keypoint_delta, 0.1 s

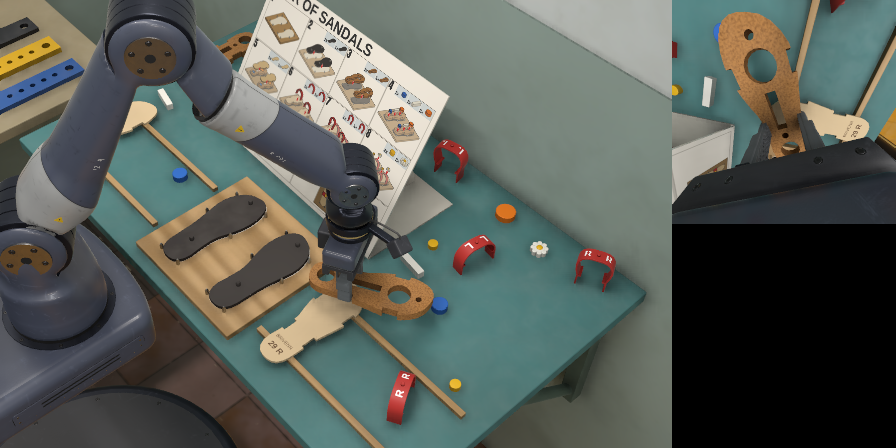R 23 1110 877, 1 100 -1, -34 0 -94, 39. Base. Camera 1176, 0 75 67, 100 0 0

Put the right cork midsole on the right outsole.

R458500509479499495518499507 B500500500
